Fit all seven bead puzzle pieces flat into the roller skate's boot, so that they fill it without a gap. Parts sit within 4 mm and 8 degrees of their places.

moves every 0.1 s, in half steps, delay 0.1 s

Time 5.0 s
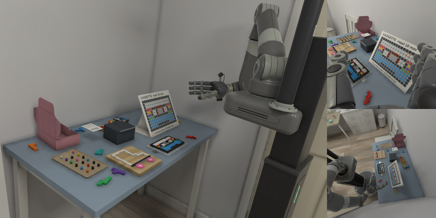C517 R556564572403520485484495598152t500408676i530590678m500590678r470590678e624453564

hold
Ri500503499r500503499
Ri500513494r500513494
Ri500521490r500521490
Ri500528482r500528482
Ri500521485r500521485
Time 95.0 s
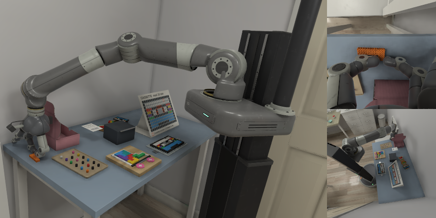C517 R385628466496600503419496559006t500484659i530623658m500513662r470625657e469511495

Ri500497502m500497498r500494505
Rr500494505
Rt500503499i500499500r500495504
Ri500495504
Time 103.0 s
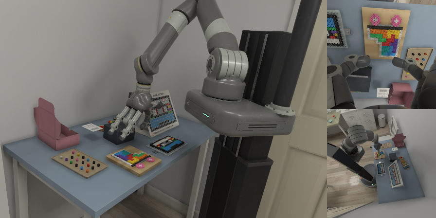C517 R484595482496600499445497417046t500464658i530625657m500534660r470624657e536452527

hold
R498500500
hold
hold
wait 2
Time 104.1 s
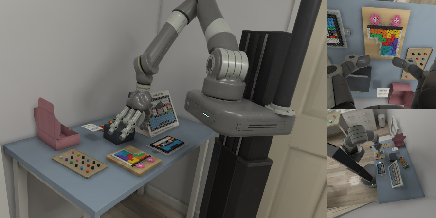C517 R484595482496600499445497417046t500464658i530625657m500534660r470624657e536452527

done
